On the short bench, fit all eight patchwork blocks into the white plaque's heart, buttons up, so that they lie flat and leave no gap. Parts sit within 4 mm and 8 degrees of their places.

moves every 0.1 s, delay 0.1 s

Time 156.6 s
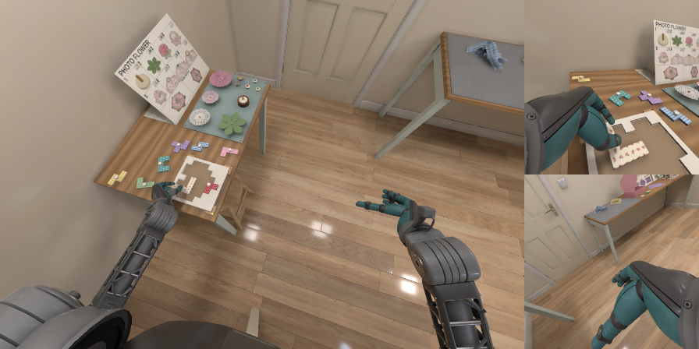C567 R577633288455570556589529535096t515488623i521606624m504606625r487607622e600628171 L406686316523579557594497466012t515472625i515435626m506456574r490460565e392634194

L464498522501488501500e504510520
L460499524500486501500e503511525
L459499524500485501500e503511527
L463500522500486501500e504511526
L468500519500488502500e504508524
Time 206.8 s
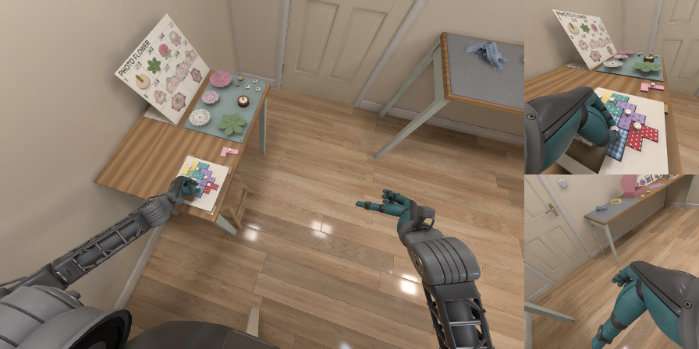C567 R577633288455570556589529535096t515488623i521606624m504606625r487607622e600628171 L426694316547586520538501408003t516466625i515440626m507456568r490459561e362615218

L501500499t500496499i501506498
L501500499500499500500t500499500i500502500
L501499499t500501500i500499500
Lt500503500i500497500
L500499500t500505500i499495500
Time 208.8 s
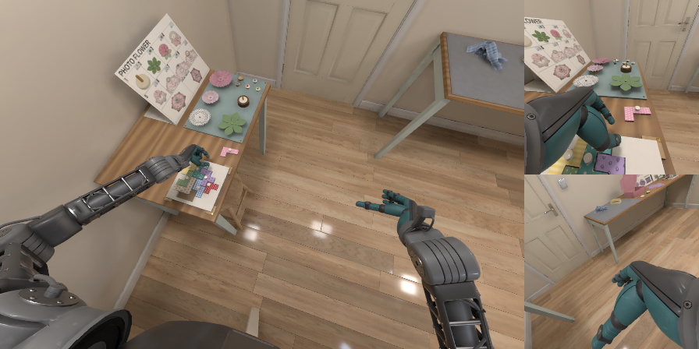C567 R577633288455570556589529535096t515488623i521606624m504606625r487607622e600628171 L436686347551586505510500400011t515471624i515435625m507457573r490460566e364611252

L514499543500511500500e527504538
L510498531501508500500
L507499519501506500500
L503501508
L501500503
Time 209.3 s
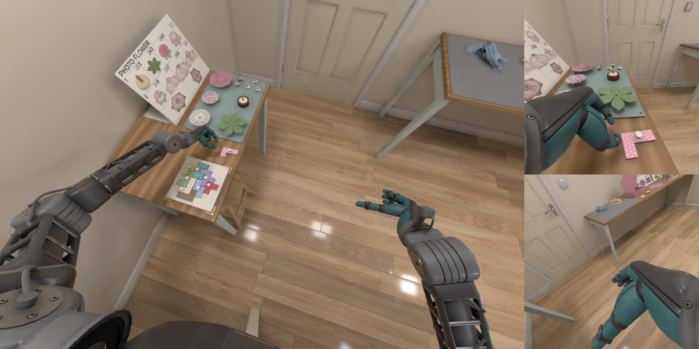C567 R577633288455570556589529535096t515488623i521606624m504606625r487607622e599628171 L443686366551586495491500400011t515471624i515435625m507457573r490460566e376614269

hold
hold
L503502499
L508505498
L515510495
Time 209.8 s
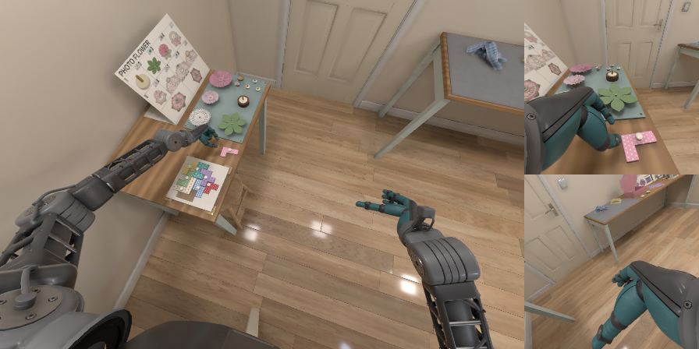C567 R577633288455570556589529535096t515488623i521606624m504606625r487607622e599628171 L443686367551586495491500400011t515471624i515435625m507457573r490460566e377614269

L521514493
L524518493
L524519494
L518515496
L511511498
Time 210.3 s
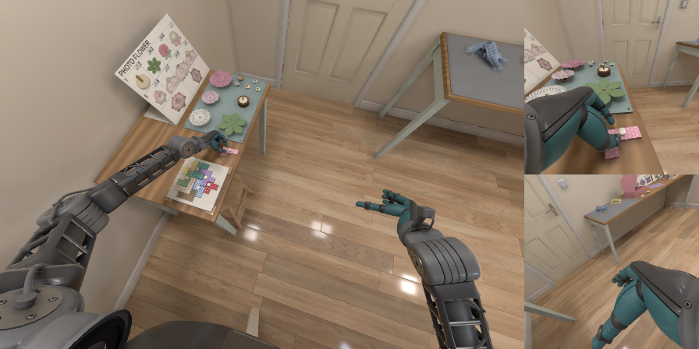C567 R577633288455570556589529535096t515488623i521606624m504606625r487607622e599628171 L454694364551586495490500400011t515471624i515435625m507457573r490460566e383620270

L505506500
hold
hold
Lt500496500i500504500
hold
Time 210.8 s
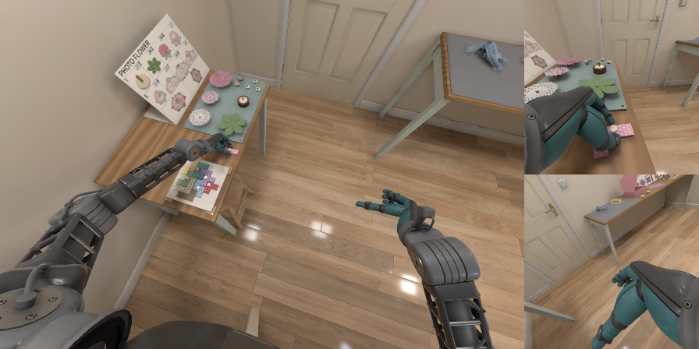C567 R577633288455570556589529535096t515488623i521606624m504606625r487607622e599628171 L457697364551586495491500400010t515471624i515435625m507457573r490460566e386622270

Lt500496500i500505500
Lt500496500i500505500
Lt500496500i501505500
L500500499499500500500t500499500i500502500
Lt500495498i501506498m500500499r500500499
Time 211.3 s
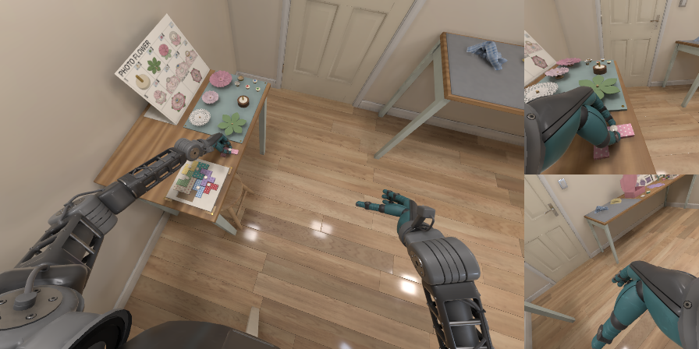C567 R577633288455570556589529535096t515488623i521606624m504606625r487607622e599628171 L457696364551586495491500400003t515467625i516440626m507457574r490460566e386622270

Lt500494498i501507497m500500497r500500497
L500500500t500492498i501508498
Lm500500497r500500497
Lm500500497r500500497
Lm500500497
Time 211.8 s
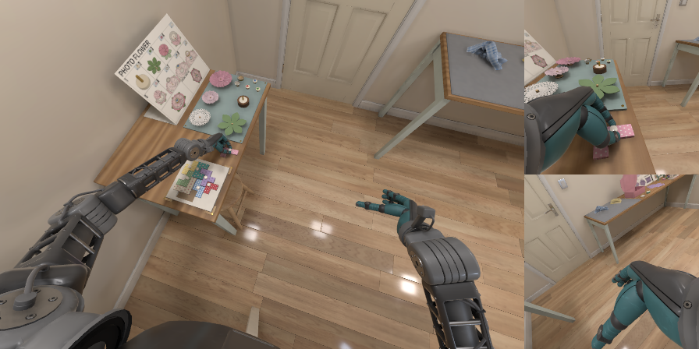C567 R577633288455570556589529535096t515488623i521606624m504606625r487607622e599628171 L457696364551586495491500400003t515467624i516441626m507457570r490460562e386622270

Lt501492498m500500497r500499498
hold
L500496500m500499498r500499498
L500489500
L499480500t501493498i501506498
L499475499500501500500t501495499i501505498r500500501
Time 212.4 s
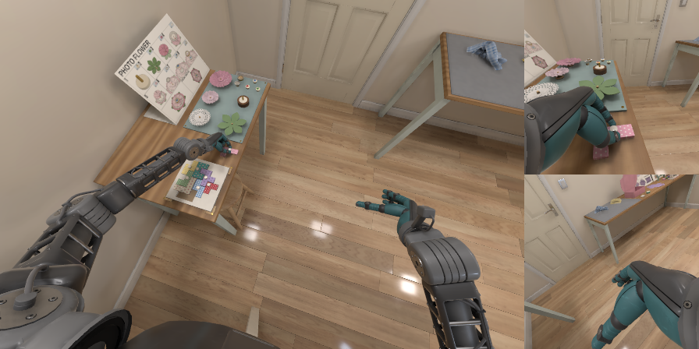C567 R577633288455570556589529535096t515488623i521606624m504606625r487607622e599628171 L457694364551586495491500400003t515467625i516441626m507456566r490458558e385621270

L498477498500505500500m500500501
L497484496500509500500m500501502
L494492493500513500500r500500501
L492498491500516500500
L492500490500518500500
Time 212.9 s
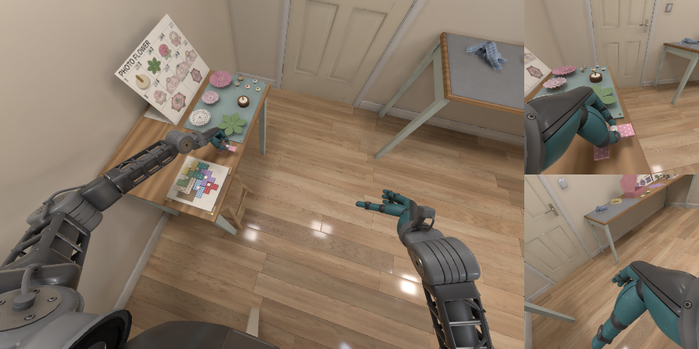C567 R577633288455570556589529535096t515488623i521606624m504606625r487607622e599628171 L455685362550586489479500402003t515467625i516441626m507456568r490458559e380616270

L492499490500519500500
L492500489500519500500
L492500490500519500500
L492501490500520500500
L492500490500520500500
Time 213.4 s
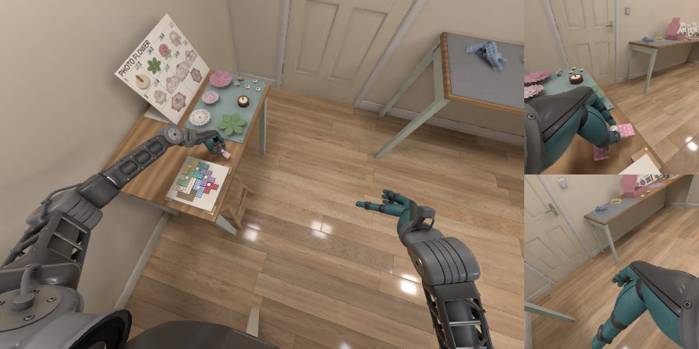C567 R577633288455570556589529535096t515488623i521606624m504606625r487607622e599628171 L451685356544586473448500415003t515467625i516441626m507456568r490458560e380616271

L492500489500519500500
L492500489500519500500e507497510
L492501489500519500500
L492500490500519500500
L493500489500519500500
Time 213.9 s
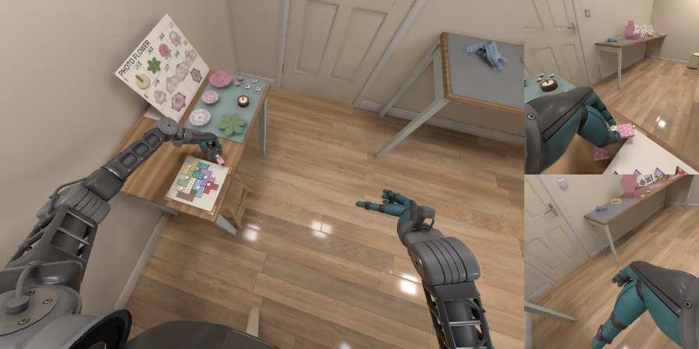C567 R577633288455570556589529535096t515488623i521606624m504606625r487607622e599628171 L446685349532586460422501438003t515467625i516441626m507456568r490458560e384616275

L493500489500519500500
L492500489500519501500
L493501489499519501500
L493500488499519500500
L493500488500519500500
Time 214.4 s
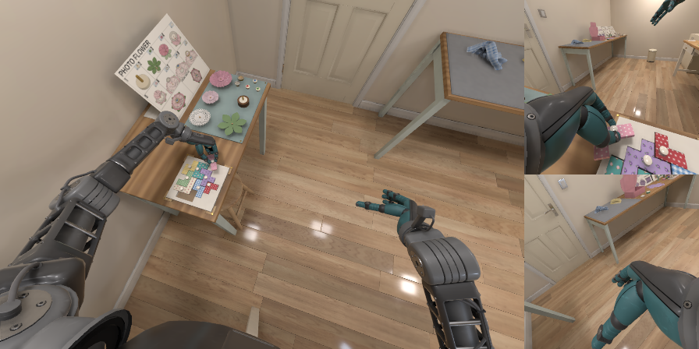C567 R577633288455570556589529535096t515488623i521606624m504606625r487607622e600628171 L442685343517586451405500468003t515467625i516441626m507456568r490458560e390615280

L493500488500520500500
L493500489500520500500
L493500489500519500500t501493498
L492501487500519501500
L493500487500519501500
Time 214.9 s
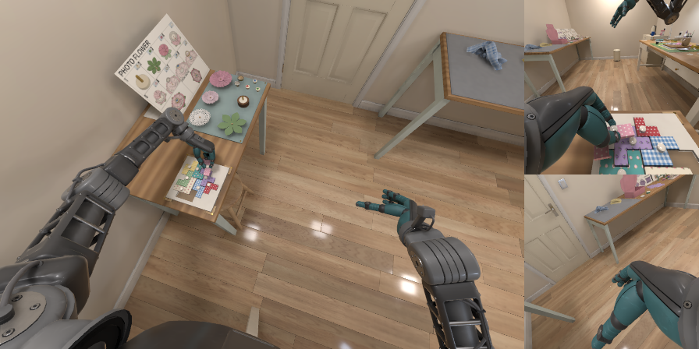C567 R577633288455570556589529535096t515488623i521606624m504606625r487607622e599628171 L437685337499586449400501503003t515467625i516441626m507456568r490458560e396614285

L493500488500519500500
L493500488499519500500
L493500488499519500500
L493500488500519500500
L493500487500519500500e497497501
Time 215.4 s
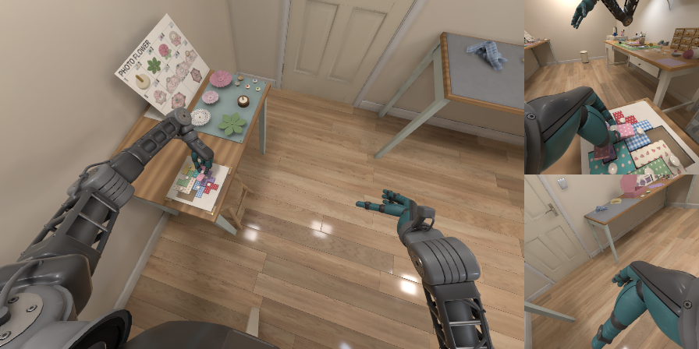C567 R577633288455570556589529535096t515488623i521606624m504606625r487607622e600628171 L432685330482586452407501537003t516466624i516441626m507456568r490458560e398613287

L492500487500519501500e496496501
L492500487500519500500
L493500487500519500500
L492500486500519500500
L493500487500519500500
